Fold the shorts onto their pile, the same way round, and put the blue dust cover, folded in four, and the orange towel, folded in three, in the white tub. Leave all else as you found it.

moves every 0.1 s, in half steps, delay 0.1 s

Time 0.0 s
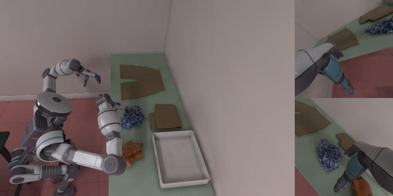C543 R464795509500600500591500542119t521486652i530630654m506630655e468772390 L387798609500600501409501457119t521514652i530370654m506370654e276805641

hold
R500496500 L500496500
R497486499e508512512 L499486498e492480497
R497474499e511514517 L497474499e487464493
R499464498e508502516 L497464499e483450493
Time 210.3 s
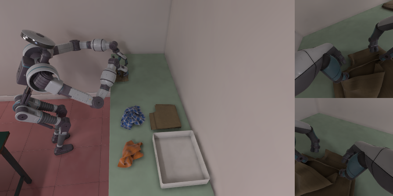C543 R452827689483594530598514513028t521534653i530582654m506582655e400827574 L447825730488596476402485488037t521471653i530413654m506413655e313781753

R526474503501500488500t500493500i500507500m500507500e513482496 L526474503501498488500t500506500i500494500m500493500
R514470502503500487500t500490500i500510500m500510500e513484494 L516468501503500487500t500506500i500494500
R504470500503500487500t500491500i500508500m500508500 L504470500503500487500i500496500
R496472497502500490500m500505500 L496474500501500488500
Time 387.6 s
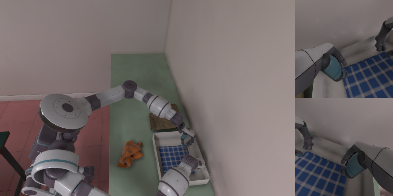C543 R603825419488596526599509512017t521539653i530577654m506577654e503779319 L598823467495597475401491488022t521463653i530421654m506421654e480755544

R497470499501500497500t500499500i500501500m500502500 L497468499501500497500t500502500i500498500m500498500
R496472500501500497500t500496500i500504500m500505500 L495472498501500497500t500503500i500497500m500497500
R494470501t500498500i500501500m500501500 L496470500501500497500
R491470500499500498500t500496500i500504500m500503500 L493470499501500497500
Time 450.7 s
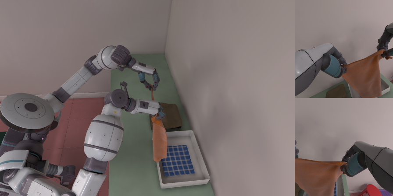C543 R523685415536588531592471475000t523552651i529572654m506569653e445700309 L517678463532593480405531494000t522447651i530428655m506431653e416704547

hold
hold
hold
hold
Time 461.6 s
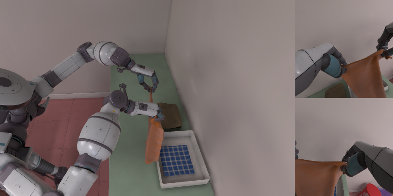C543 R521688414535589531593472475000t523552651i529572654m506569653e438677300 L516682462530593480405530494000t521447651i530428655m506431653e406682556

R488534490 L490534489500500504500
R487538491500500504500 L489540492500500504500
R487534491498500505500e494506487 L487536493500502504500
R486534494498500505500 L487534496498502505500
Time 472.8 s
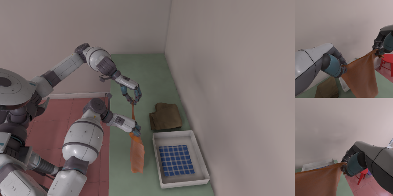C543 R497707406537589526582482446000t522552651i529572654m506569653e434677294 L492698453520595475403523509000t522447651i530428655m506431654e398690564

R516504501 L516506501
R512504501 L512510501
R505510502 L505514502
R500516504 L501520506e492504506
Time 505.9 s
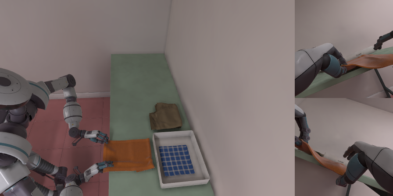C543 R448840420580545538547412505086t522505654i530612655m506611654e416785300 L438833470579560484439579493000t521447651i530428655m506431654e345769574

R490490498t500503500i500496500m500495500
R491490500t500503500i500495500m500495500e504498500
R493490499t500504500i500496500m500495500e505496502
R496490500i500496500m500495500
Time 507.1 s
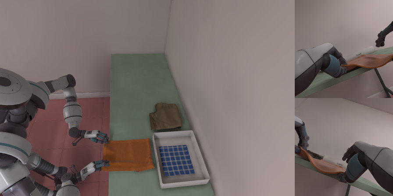C543 R443834419580545538547412505054t522519653i529594655m506593655e415783298 L438833470579560484439579493000t521447651i530428655m506431654e345769574

R500494500t500505500
Rt500503500i500497500m500499500
Rt500507499i500494499m500497499
Rt500501500i500499500m499500500
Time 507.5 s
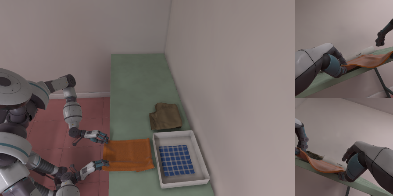C543 R443832419580545538547412505046t522524653i529590655m506590654e415783297 L438833470579560484439579493000t521447651i530428655m506431654e345769574

Ri500503500m500501500
hold
hold
Rt500501500i501500500
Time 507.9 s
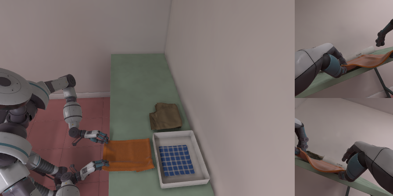C543 R443832419580545538547412505044t522525653i529590655m506590654e415783297 L438833470579560484439579493000t521447651i530428655m506431654e345769574

R497502499t500502500i500499500
Rt500506499i500497500m500499500
R497504499t500502500i500499500
R497504499t500504500i500496500m500496500
R497504499t500503500i500495500m500495500
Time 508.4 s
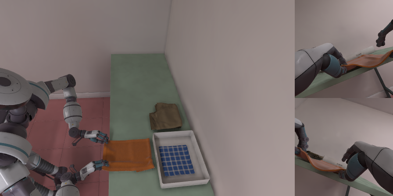C543 R443833419581545538547412505039t522529653i530588655m506590654e415783297 L438833470579560484439579493000t521447651i530428655m506431654e345769574

R497502499499502498500t500504500
R497504499t500504500i500495500m500495500
R496504500i500495500m500495500
Rt499504500i500495500m500495500e505498502
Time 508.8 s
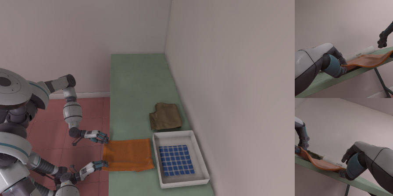C543 R442834419581545538546412505030t522533653i530583655m506584654e414784298 L438833470579560484439579493000t521447651i530428655m506431654e345769574

R497502499t499504500i500495500m500495500
R497504499t500504500i500496500m500495500
R496504500498500501500t500504500i500496500m500495500
R497502499t500504500i500496500m500496500
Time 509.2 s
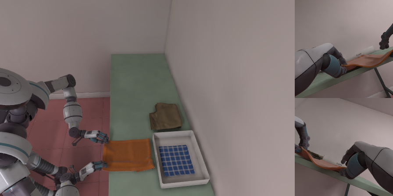C543 R442834419581545538546412505019t521538653i530577655m506577654e415784298 L438833470579560484439579493000t521447651i530428655m506431654e345769574

R497504499t500504500i500496500m500496500
Rt500504500i500496500m500496500
R497504499t500503499i500498499m500499499
R497504499t501510497i500493498m500497499
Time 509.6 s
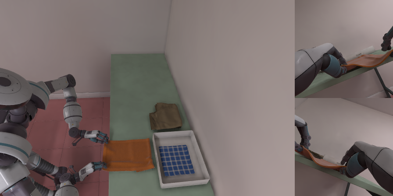C543 R441835418581545537547412506009t522542653i530572655m506572654e414784298 L438833470579560484439579493000t521447651i530428655m506431654e345769574

R496504500t500502500i500497500m500497500
Rt499501501i500498501
Rt499497501i500497501m500496501
Ri500495500m500496500
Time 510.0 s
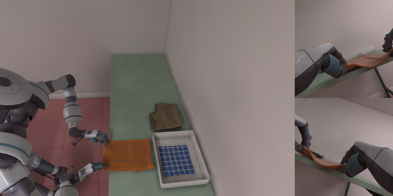C543 R440836418581545537547412506003t522545653i530569655m506569654e414785298 L438833470579560484439579493000t521447651i530428655m506431654e345769574

Ri500493499m500495500
Ri500494499m500495500
Rm500495500
Rt501512497i500494497m500498498
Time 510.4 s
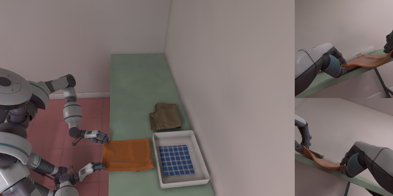C543 R440836418581545537547412506002t521541654i530564655m506564655e414785298 L438833470579560484439579493000t521447651i530428655m506431654e345769574

Rt502523493i499488495m500495496
Rt503530489i499483492m500493495
Rt503528490
hold
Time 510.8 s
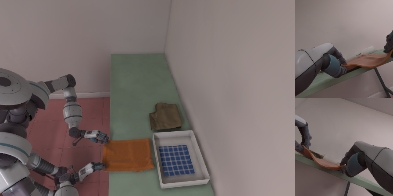C543 R440836418581545537547412506000t522543654i532563655m505563654e414785298 L438833470579560484439579493000t521447651i530428655m506431654e345769574

Ri494486494
hold
R502498499i495486494
R504494498500500504500i498484493 L501496502
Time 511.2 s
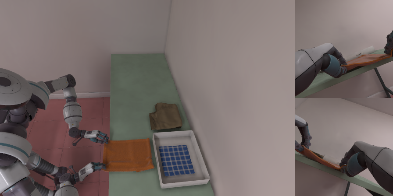C543 R440836418581545537547412506000t518546653i530562655m505564654e414785298 L438833470579560484439579493000t521447651i530428655m506431654e345769574

R506490499499500507500m502491496 L501492502500498500500
R510484497499500512500i501483493 L500488504
R512480496498500514500 L500486504
R512478496497498517500e511470481 L501484506502498499500
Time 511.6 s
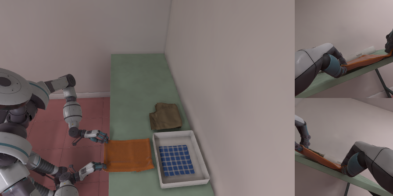C543 R442834418579549537551414506000t515546652i525563655m506565655e414783296 L438831471579560484439579492000t521447651i530428655m506431654e344768574

R509482496498498514500e510472484 L501486506
R509486496499500512500e505478488 L501490506
R505490497499500507500 L502492504
Rt508526491
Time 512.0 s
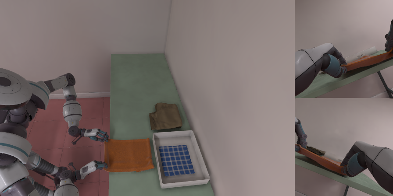C543 R443830418573558537560420507000t516546653i527562655m506565655e416777293 L438828472579560485439579492000t521447651i531428655m506431654e344766575

hold
hold
R504490500i502482492m501490495 L503490501
R510480502 L509478500
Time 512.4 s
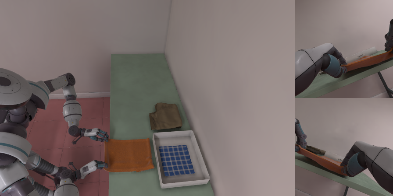C543 R444830418572559537561421508000t516546653i527562655m506565655e416776293 L438828472579560485439579492000t521447651i531428655m506431654e344766575

R515468504 L516464501
R520458504498502501500i503482493e513480496 L521456501501500502500
R524446504499502503500e519470493 L525446501
R529440504500500504500e517464489 L529440504500500504500
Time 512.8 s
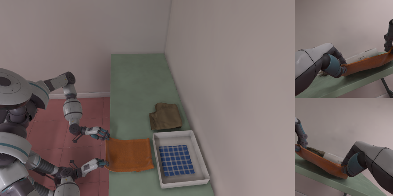C543 R447823418572559537561421508000t515546653i525563655m506565655e418774292 L441821472579560486439579492000t521447651i531428655m506431654e344764576

R531438504500500504500m500489495e516462487 L530438505498500505500
R531438504498500505500e514462488 L531436504498500505500
R530438503498500505500e514462488 L531438504500500504500
R530438503500500504500t509527490e517460489 L531440504500500504500
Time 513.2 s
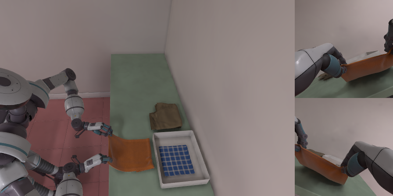C543 R453810419569562536564424508000t515545653i526562654m506564655e421766289 L448808472576563485436576492000t521447651i530428655m506431654e346757579

R531438504501500506500e516460492 L531438504498500505500
R533438504499500507500e516458492 L531438504499500507500t503482493
R530438503497500508500e516456492 L531438504499500507500
R531440504499500507500e517456494 L531440504499500507500
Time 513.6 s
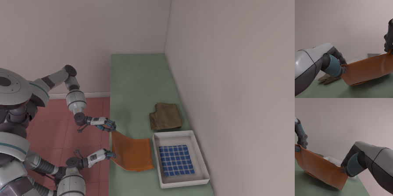C543 R460797420566566536568427508000t515545653i526562654m505564655e425757287 L454795473573566485432573491000t521447651i530428655m506431654e348750581

R533438504499500507500i503483493e515454495 L534436505499500507500
R533440504500500509500e515454495 L533440504498500510500
R533438504498500510500e516452496 L533438504497500508500
R533438504497500508500e514452497 L534440505499500507500
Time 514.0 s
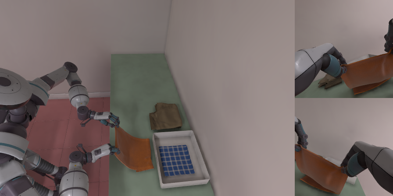C543 R467784421562570536572431509000t515545653i526562654m505564655e428747286 L461782474569571485428568491000t521447651i530428655m506431654e352744582

R533438504499500507500e513452498 L534438505499500507500
R533440504499500507500e513450498 L533438504499500507500
R533440504499500507500e511452499 L531440504500500509500
R531438504498500510500e511450499 L531438504500500509500
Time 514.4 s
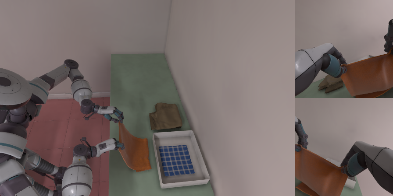C543 R474771422558574535576436510000t515545653i527562654m505564655e431736286 L468769475565575484424564490000t521447651i530428655m506431654e356738583

R530438503498500510500e509450500 L531438504499500507500
R529438504499500507500e509452500 L531438504499500507500
R529436504499500507500e507452501 L531436504498500510500
R529436504498500510500e507450501 L529436504498500510500
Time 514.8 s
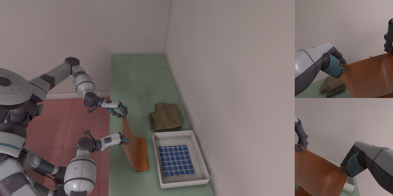C543 R481758423553578534580441510000t515545653i527562654m505564655e434726286 L475756476560579484420559490000t521447651i530428655m506431654e362732582

R530436501498500510500e505450502 L530434503500500509500
R529438499498500510500e504452503 L530438501500500509500
R529434499498500510500e503452501 L530436501498500510500
R529434499499500512500e502454504 L528434502498500510500
